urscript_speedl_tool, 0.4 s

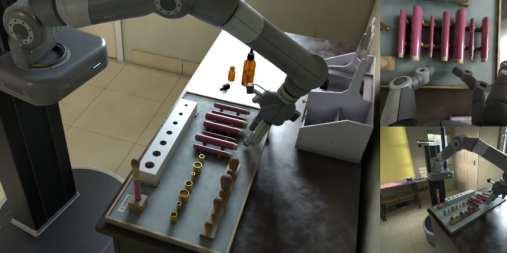R 212 824 967, -38 90 19, 33 -5 94, 43, tips 0 -34 176, 30 125 157, 0 32 178, -30 124 157. Base. Camera 865, 2 64 77, 100 -3 0

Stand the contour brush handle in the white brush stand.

speedl(in_tool([0.051, 0.000, 0.027, 0.00, 0.00, 0.00]), a=5)
rq_move(183)
set_thumb([0.000, 0.000, 0.000])
set_index([0.000, 0.000, 0.000])
set_middle([0.000, 0.000, 0.000])
set_ring([0.000, 0.000, 0.000])
set_base([0.000, 0.000, 0.000])
